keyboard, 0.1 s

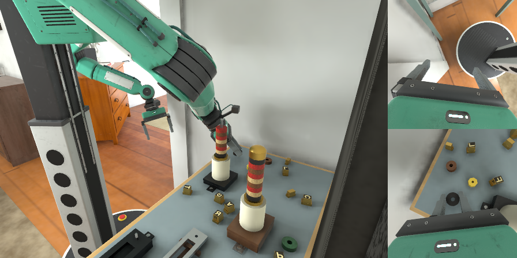R 152 430 765, 60 79 -7, -11 -1 -99, 33. L -181 477 1035, 26 91 -31, -92 14 -37, 110. Base. Camera 1254, -1 40 91, 100 3 0

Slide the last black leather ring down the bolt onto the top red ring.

R> a4 r21 s3 q2 x33
